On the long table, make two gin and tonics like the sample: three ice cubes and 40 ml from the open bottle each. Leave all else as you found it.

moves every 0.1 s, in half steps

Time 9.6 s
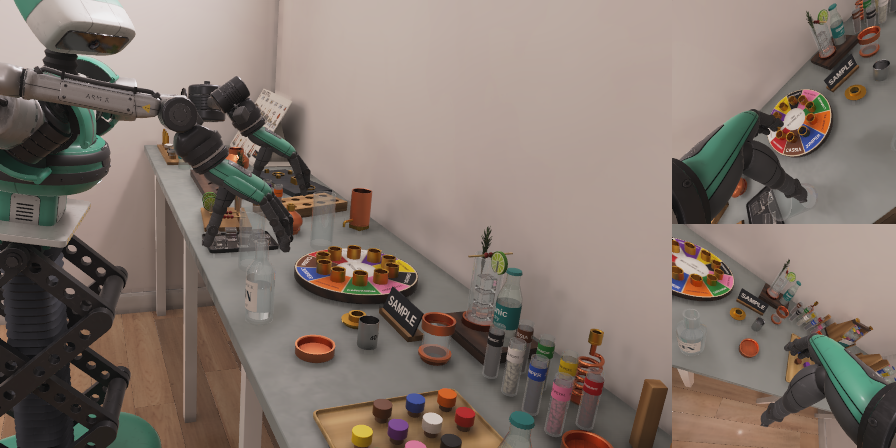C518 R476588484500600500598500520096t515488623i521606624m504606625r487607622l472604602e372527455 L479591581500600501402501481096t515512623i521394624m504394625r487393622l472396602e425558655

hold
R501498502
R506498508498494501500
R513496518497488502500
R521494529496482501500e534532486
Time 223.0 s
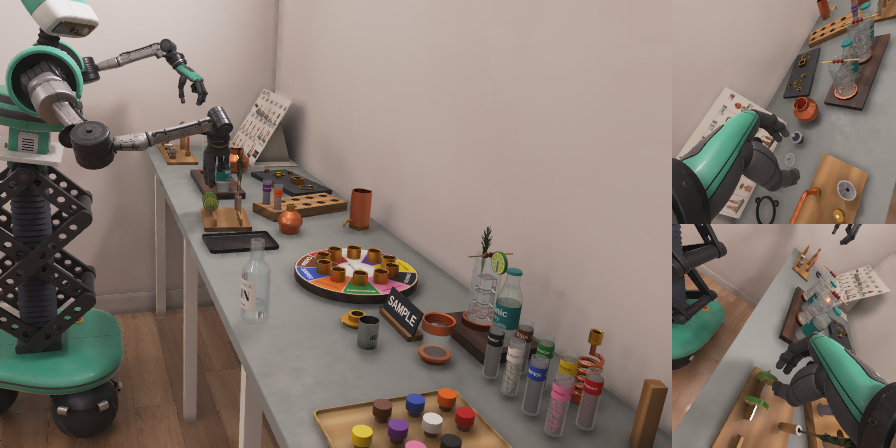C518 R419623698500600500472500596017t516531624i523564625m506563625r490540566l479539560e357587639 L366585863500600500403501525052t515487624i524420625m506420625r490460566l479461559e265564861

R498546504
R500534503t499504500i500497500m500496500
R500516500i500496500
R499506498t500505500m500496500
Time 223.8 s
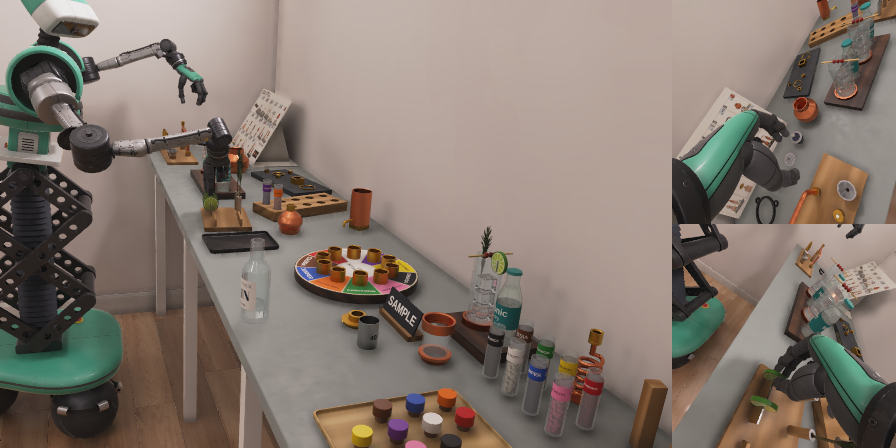C518 R419629699500600500472500596004t515537625i523557625m506556625r490540566l479539560e356590640 L366585863500600500403501525052t515487624i524420625m506420625r490460566l479461559e265564861

Rt500501500i501500500m500499500
Rt500506498i500499499m500499499r500500499l500500499
Rt501507497i499498499r500500497l501500497
Rt501508498i499496499m500496498
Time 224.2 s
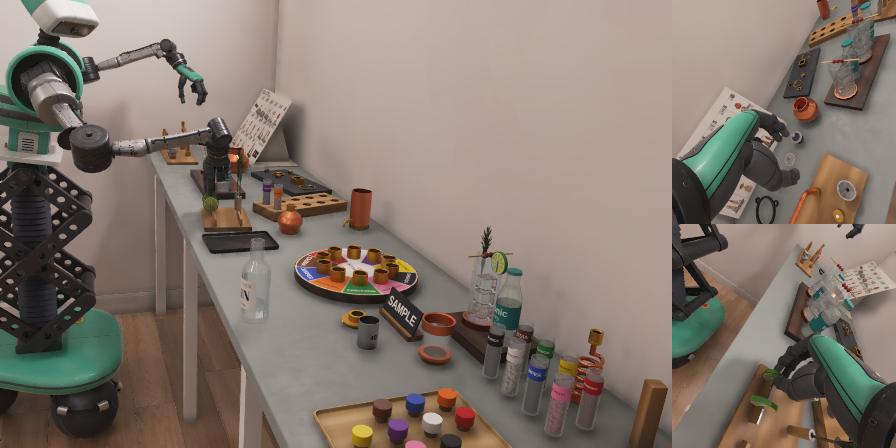C518 R419629699500600500472500596002t515539624i524557625m506556626r490540564l479539558e356590640 L366585863500600500403500525052t515487624i524420625m506420625r490460566l479461559e265564861

Rt500506498m500495498r500500497l501500497
Rr500500497
R500490500l500500498
R500466500
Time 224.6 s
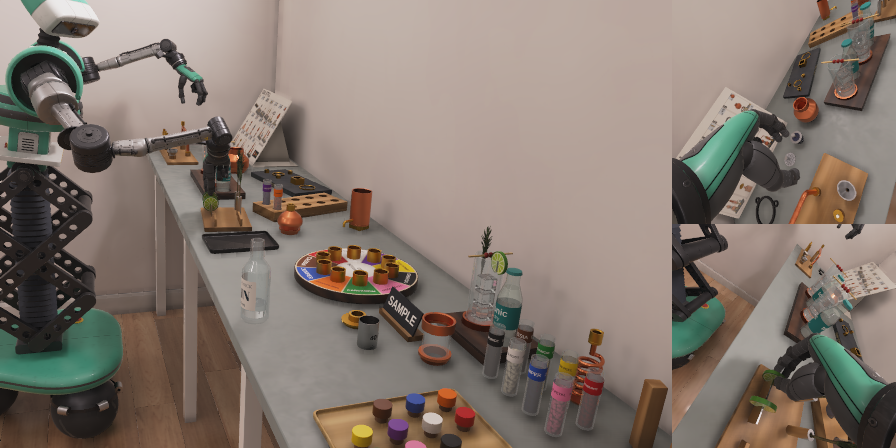C518 R419628699500600500472500596002t515538624i524556625m507555625r491540561l479539555e356590640 L366585863500600500403500525052t515487624i524420625m506420625r490460566l479461559e265564861

R500448500498502501500r499501498l500501498e508478494
R498448501498506501500
R499452508500512500500
R498452521500524500500
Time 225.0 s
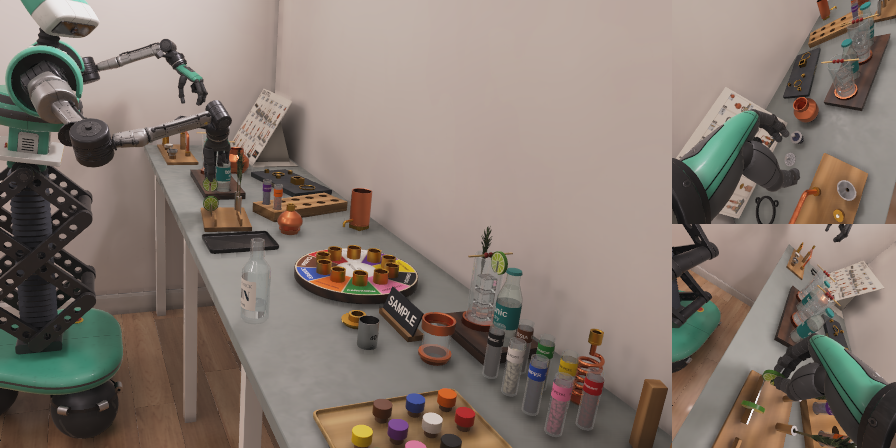C518 R419616700500600499479501598002t515538624i524556625m507555625r490541559l479540554e357586639 L366585863500600500403500525052t515487624i524420625m506420625r490460566l479461559e265564861

R498450531501534502500
R497450537501536502500
R496448542502538499500
R495448545502538499500
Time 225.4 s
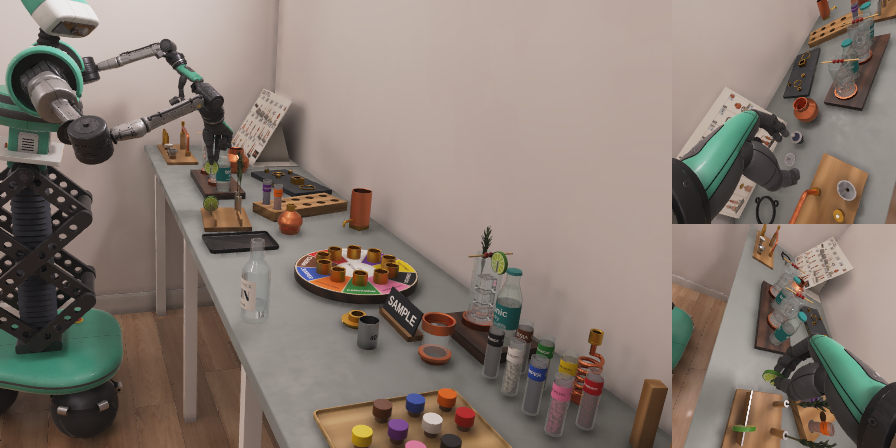C518 R418605709500600500507500600002t515538624i524556625m507555625r490541559l479540554e357584637 L366585863500600500403500525052t515487624i524420625m506420625r490460566l479461559e265564861

R496450547500538500500
R497452548500540500500
R497450548500540500500
R496450550501538502500
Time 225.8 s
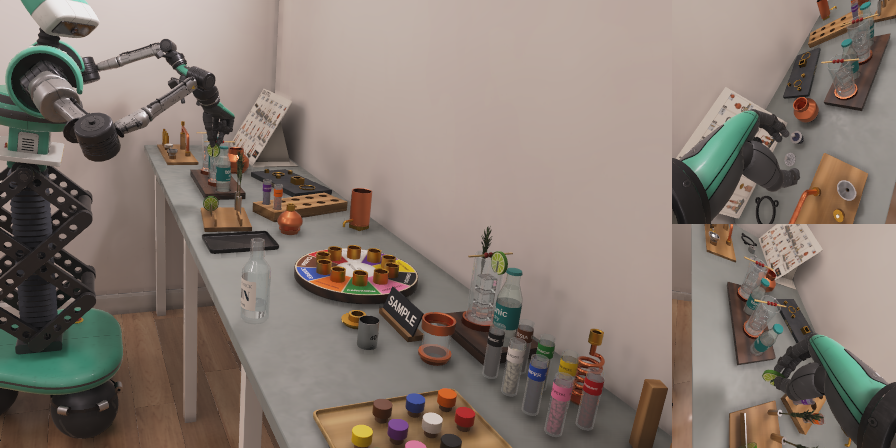C518 R417594719499600500536501593002t515538624i524556625m507555625r490541559l479540554e360582640 L366585863500600500403500525052t515487624i524420625m506420625r490460566l479461559e265564861

R497452551502538499500
R496454554502538499500
R496458557500540500500
R496466564500540500500t501507498r500501499
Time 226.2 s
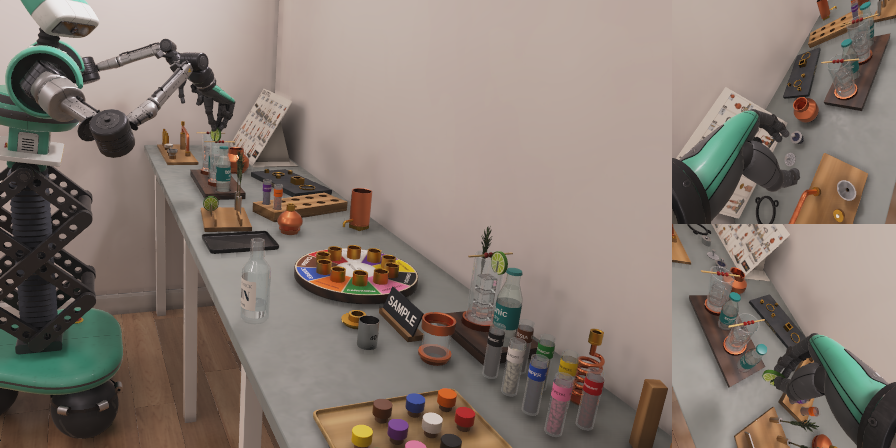C518 R417585731500600500561500579002t515538624i524556625m507555625r490541559l479540554e367581648 L366585863500600500403500525052t515487624i524420625m506420625r490460566l479461559e265564861

R497474568500538500500
R498486573501538502500
R499498574500538500500
R499510574502538499500
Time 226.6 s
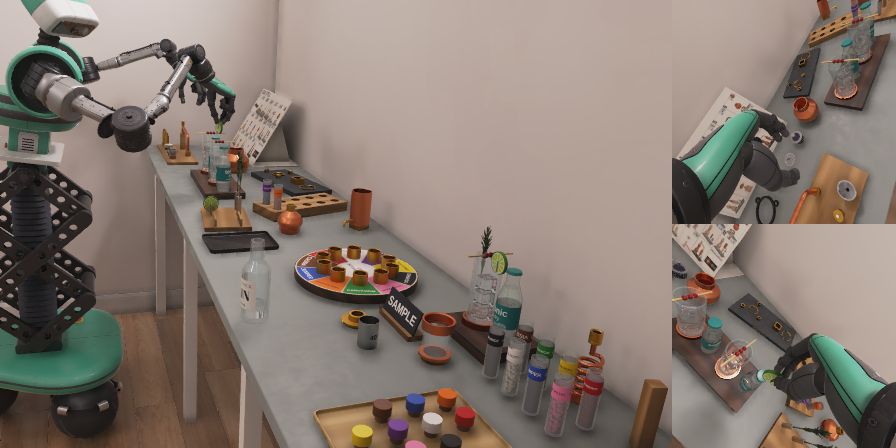C518 R416582745499600500579501561002t515538624i524556625m507555625r490542559l479540553e374580662 L366585863500600500403500525052t515487624i524420625m506420625r490460566l479461559e265564861

R498516570502538499500
R498522560500532500500
R498526543500524500500
R499528523500514500500
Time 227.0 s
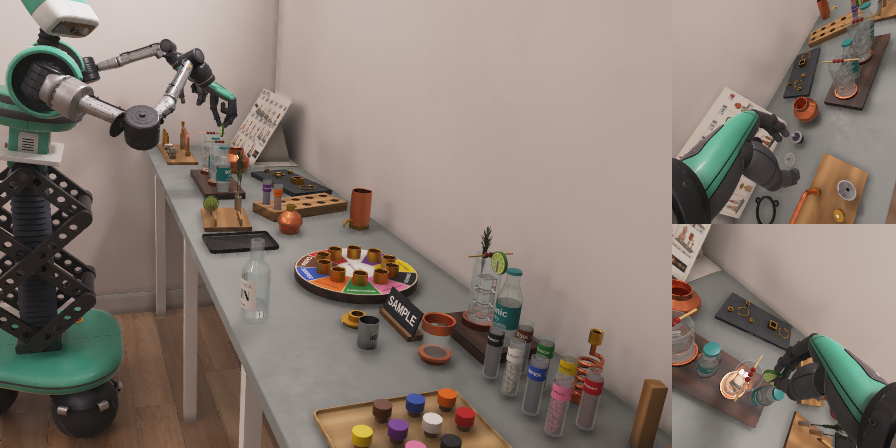C518 R416588759499600500592501540002t515538624i524556625m507555625r490542559l479540553e377581675 L366585863500600500403500525052t515487624i524420625m506420625r490460566l479461559e265564861

R499524508500508500500
R500512500
hold
R500500500
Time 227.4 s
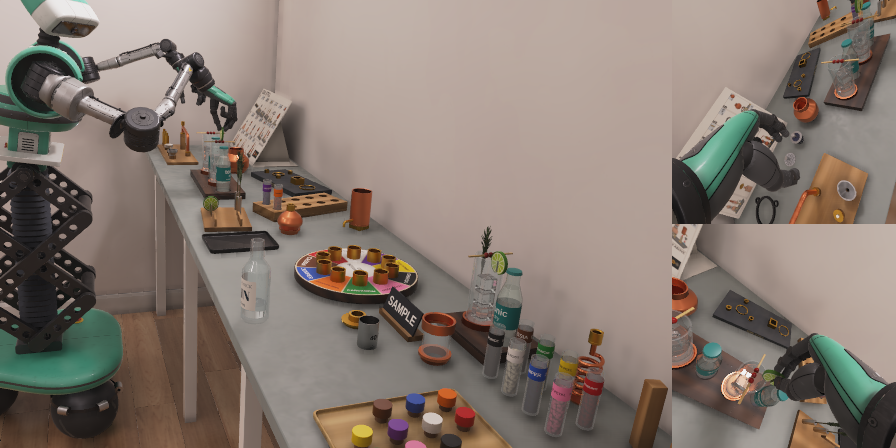C518 R416590759499600500593501537002t515538624i524556625m507555625r490542559l479540553e376582676 L366585863500600500403501525052t515487624i524420625m506420625r490460566l479461559e265564861

hold
hold
R495504496501496494500
R488508494502492489500
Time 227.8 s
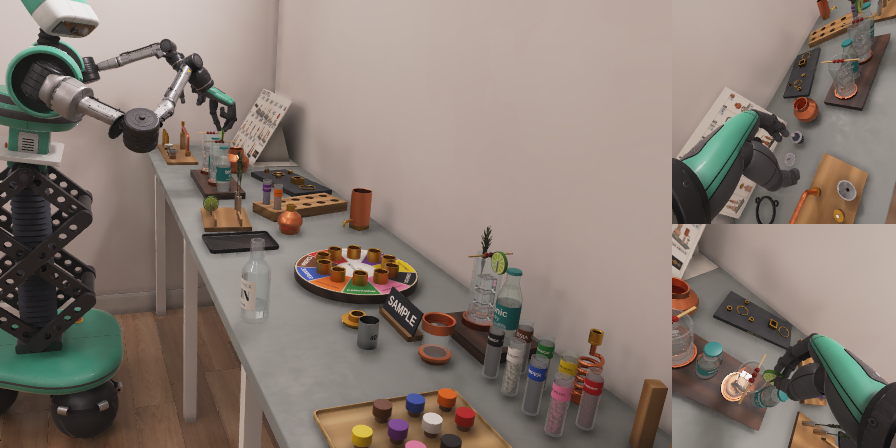C518 R415591759501600501592499539002t515538624i524556625m507555625r490542559l479540553e376582675 L366585863500600500403501525052t515487624i524420625m506420625r490460566l479461559e265564861

R490518493503492490500
R493524497501494494500
R497528500
R500526500t501505499i500498500m499497499
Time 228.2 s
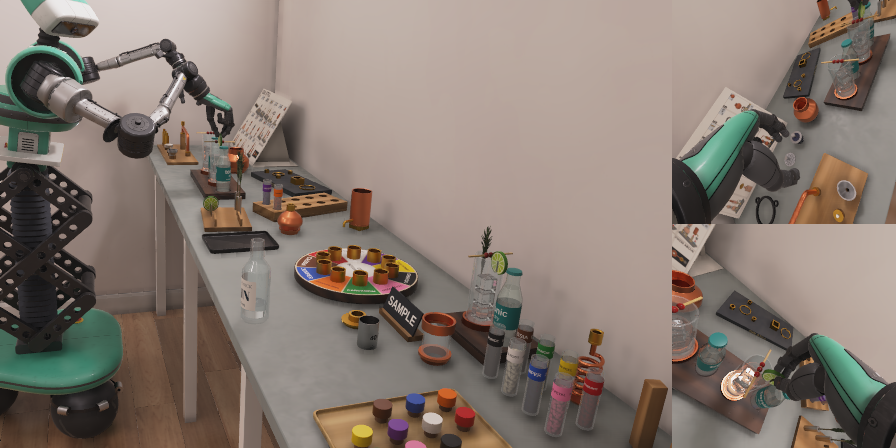C518 R414596759506600502590494543002t515538624i524556625m507555626r490542559l479540553e374585671 L366585863500600500403501525052t515487624i524420625m506420625r490460566l479461559e265564861

R500518500t500502500i500499500m500499500
R500506500t500499500i500501500m500501500
Rt500499500
Rt500498499i500502499m500502499
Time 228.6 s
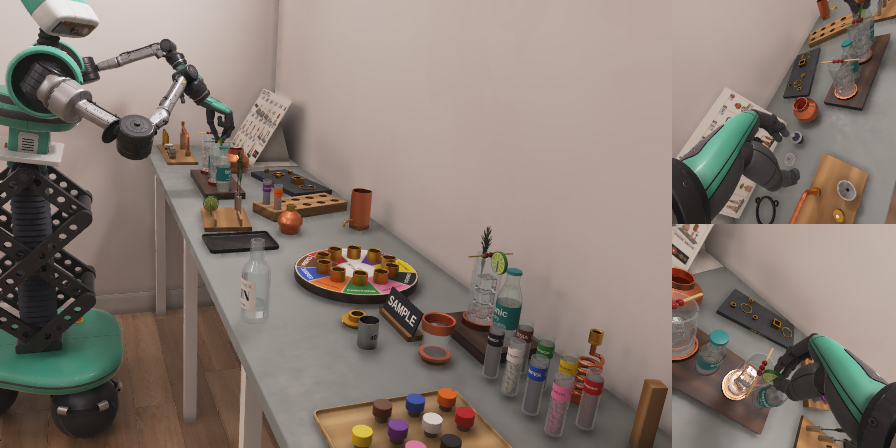C518 R414598759506600502590494543005t515537625i524557626m507556626r490542559l479540553e374586671 L366585863500600500403501525052t515487624i524420625m506420625r490460566l479461559e265564861

Rt500498500i500503500m500503500
Rt500495500i500506500m500507500r500500501l500500501
Rt500495500r500500503l500499502
Rt500496500r500500504l501498503
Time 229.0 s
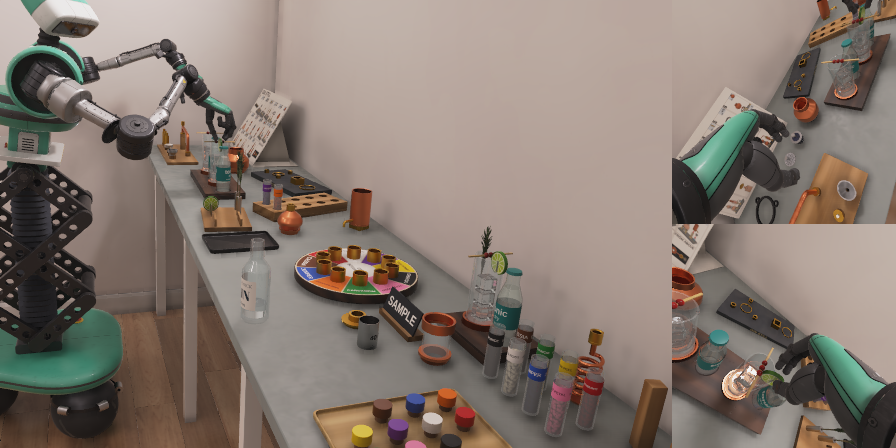C518 R414598759506600502590494543016t515532625i524563625m507563626r490541561l478540555e374586671 L366585863500600500403501525052t515487624i524420625m506420625r490460566l479461559e265564861

Rl501498503
R500500500r500500502
Rr500500502l500500502
Rr500500502
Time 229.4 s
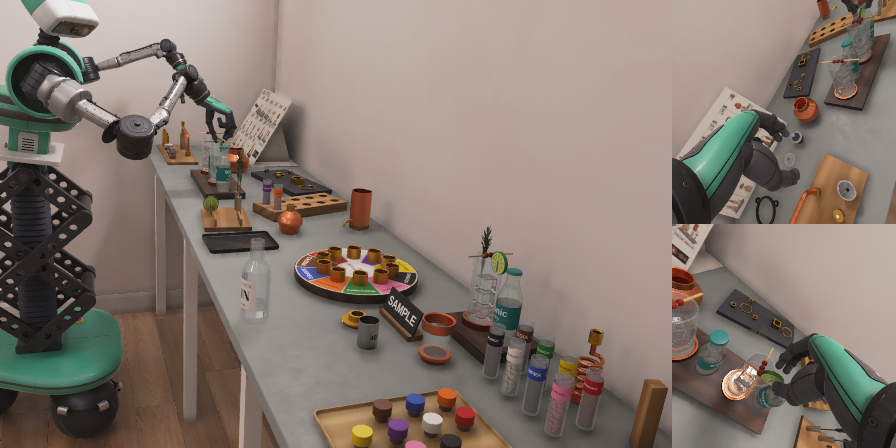C518 R414598759506600502590494543017t515531625i524563625m507563626r490541564l479538558e374586671 L366585863500600500403501525052t515487624i524420625m506420625r490460566l479461559e265564861

R499484498
R499464498r500499501l500501501
R500458490502492499500r500499501
R503466476500484500500r500499501
